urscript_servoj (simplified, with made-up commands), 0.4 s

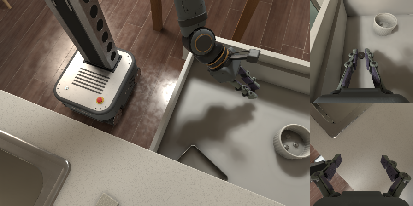R joints 9 20 105 38 -93 141, 520 -227 248, 30 31 -90, 74 -68 1, 106. L joints -34 50 52 -13 -31 -54, 103 792 55, 1 78 -63, 100 -1 0, 19. Torso joints 872. Camera 435 670 633, -31 -20 -93, -38 92 -7
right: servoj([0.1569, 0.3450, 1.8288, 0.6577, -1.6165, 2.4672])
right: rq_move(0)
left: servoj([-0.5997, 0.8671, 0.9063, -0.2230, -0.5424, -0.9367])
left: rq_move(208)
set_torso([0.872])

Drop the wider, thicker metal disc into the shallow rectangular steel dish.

right: servoj([0.1569, 0.3447, 1.8296, 0.6571, -1.6171, 2.4676])
left: servoj([-0.7925, 1.0115, 1.1849, -0.1132, -0.6193, -0.9190])
left: rq_move(232)
